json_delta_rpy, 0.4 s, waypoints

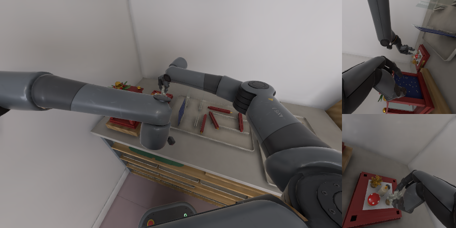R 765 -84 80, 3 4 -100, 89 46 5, 8, tips 17 28 123, 25 61 125, 6 44 65, -13 42 58. L 497 33 163, 56 50 -66, -82 45 -35, 17, tips 17 -23 124, 25 -69 125, 6 -44 75, -13 -40 67. Base. Camera 129 -15 517, 68 -13 -72, -18 -98 0

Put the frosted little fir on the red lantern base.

{"right": {"position": {"x": 0.2, "y": 0.0, "z": -3.2}, "grip": 0.09, "thumb": {"thumb_x": 0.0, "thumb_y": -1.0, "thumb_z": 0.0}, "index": {"index_x": 0.0, "index_y": 1.1, "index_z": 0.1}, "middle": {"middle_x": 0.0, "middle_y": 0.0, "middle_z": -0.1}, "ring": {"ring_x": 0.1, "ring_y": 0.0, "ring_z": -0.1}}, "left": {"position": {"x": -0.2, "y": 0.1, "z": 0.0}, "thumb": {"thumb_x": 0.1, "thumb_y": -0.1, "thumb_z": -0.8}, "index": {"index_x": -0.2, "index_y": -0.2, "index_z": 0.0}, "middle": {"middle_x": 0.0, "middle_y": 0.0, "middle_z": 0.1}, "ring": {"ring_x": 0.0, "ring_y": 0.7, "ring_z": -0.4}}}
